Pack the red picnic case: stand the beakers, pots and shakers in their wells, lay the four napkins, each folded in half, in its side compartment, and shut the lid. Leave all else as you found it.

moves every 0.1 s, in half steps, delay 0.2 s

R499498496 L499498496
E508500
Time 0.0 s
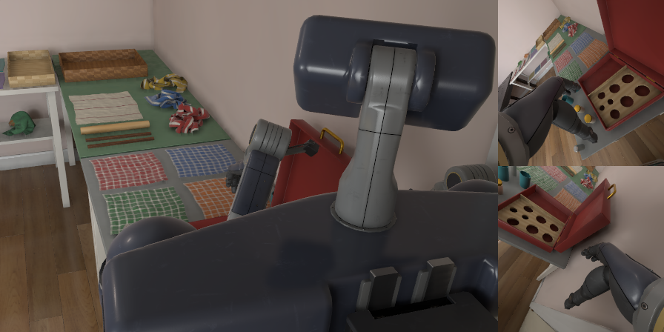C528 R594660479500600500471500596096t515488623i521606624m504606625r487607622l472604602e623664405 L508650493500600500529500404096t515512623i521394624m504394625r487393622l472396602e494652416

E529499
E560499
R498498498 E592498
E620497
E639497
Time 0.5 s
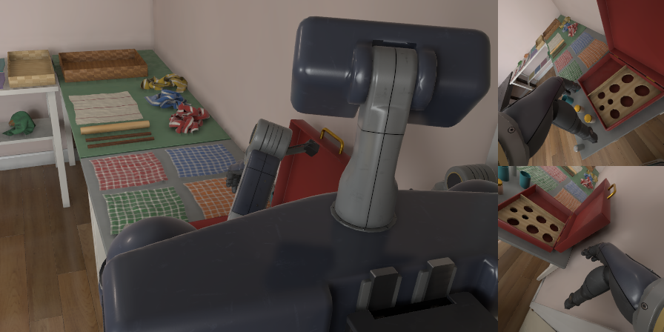C528 R594660478500600500471500596096t515488623i521606624m504606625r487607622l472604602e623664405 L508650493500600500529500404096t515512623i521394624m504394625r487393622l472396602e494652416

E648496
E645496
E632497
E609498
E577498
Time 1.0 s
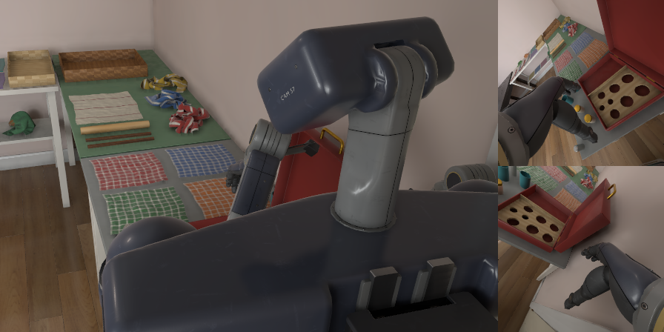C528 R594660479500600500471500596096t515488623i521606624m504606625r487607622l472604602e623664405 L508650493500600500529500404096t515512623i521394624m504394625r487393622l472396602e494652416

E543499
hold
hold
hold
hold
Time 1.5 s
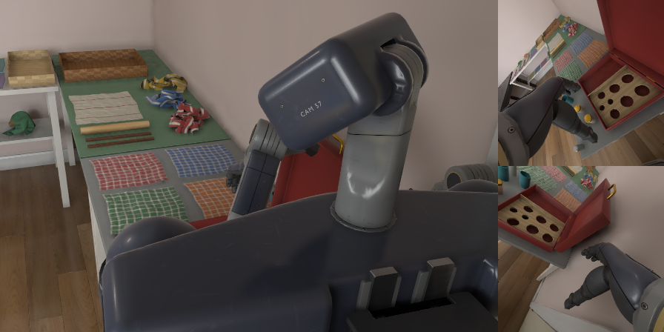C528 R594660479500600500471500596096t515488623i521606624m504606625r487607622l472604602e623664405 L508650493500600500529500404096t515512623i521394624m504394625r487393622l472396602e494652416

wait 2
B500501500
B501505500
B503511500
B505518500
B507525500
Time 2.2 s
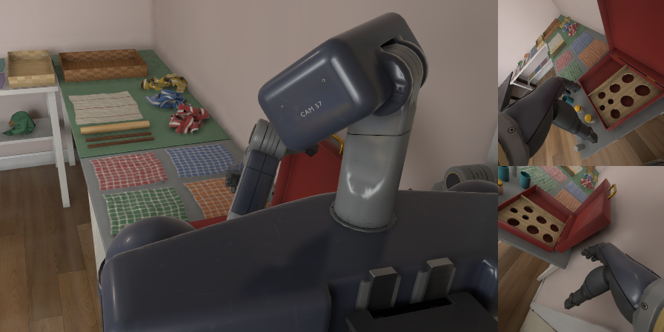C528 R593661478500600500471500596096t515488623i521606624m504606625r487607622l472604602e622664405 L507650493500600500529500404096t515512623i521394624m504394625r487393622l472396602e493652416

L492500498 B509532500
B511538500
B512544500
B513548500
B515553499
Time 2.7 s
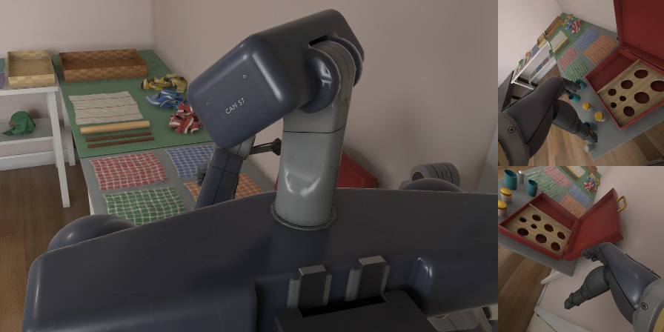C528 R575660478500600500471500596096t515488623i521606624m504606625r487607622l472604602e606664405 L489650492500600500529500404096t515512623i521394624m504394625r487393622l472396602e477652415

B516557499
B516561500
B517563500
B518565500
B519567500
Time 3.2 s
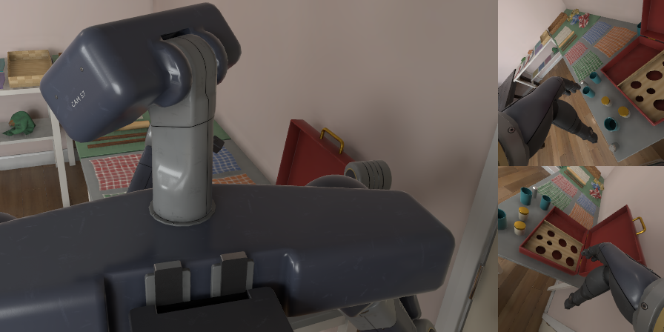C528 R542660477500600500471500596096t515488623i521606624m504606625r487607622l472604602e575664403 L457650492500600500529500404096t515512623i521394624m504394625r487393622l472396602e445652414

B519567500
B518567499
B518566500
B518565500
B517563500
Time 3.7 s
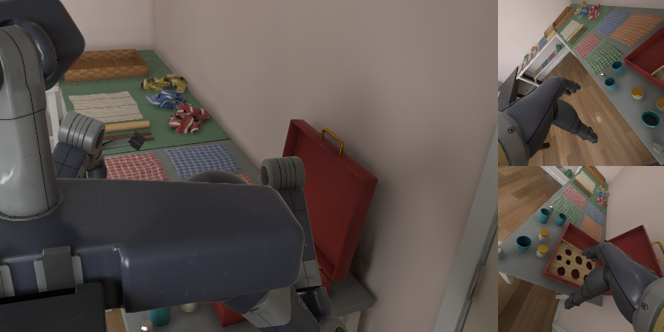C528 R503660476500600500471500596096t515488623i521606624m504606625r487607622l472604602e536664402 L418650491500600500529500404096t515512623i521394624m504394625r487393622l472396602e407652414

B516560499
B516556500
B515551500
B513546500
B511541500
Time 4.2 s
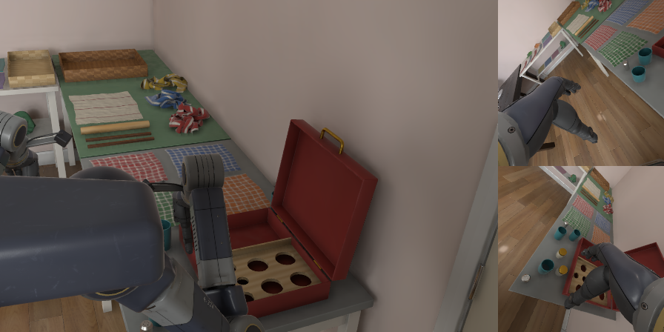C528 R468660475500600500471500596096t515488623i521606624m504606625r487607622l472604602e500664401 L382650490500600500529500404096t515512623i521394624m504394625r487393622l472396602e371652413

B510536500
B508530500
B506523500
B504517500
B503510499
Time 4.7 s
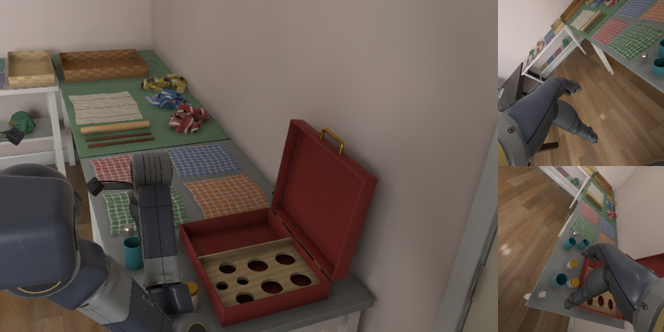C528 R447660475500600500471500596096t515488623i521606624m504606625r487607622l472604602e477664401 L361650489500600500529500404096t515512623i521394624m504394625r487393622l472396602e348652413

hold
B503502495
B508505489
B514508481
B519511474
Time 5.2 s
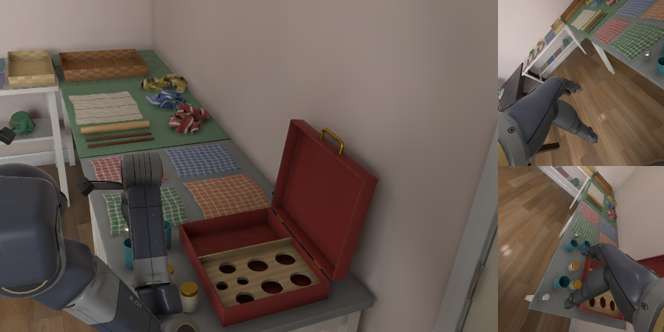C528 R445660475500600500473500596096t515488623i521606624m504606625r487607622l472604602e472664401 L359650490500600500528500404096t515512623i521394624m504394625r487393622l472396602e343652413

B524515468
B529518461
B533520455
B537521449
B541523444
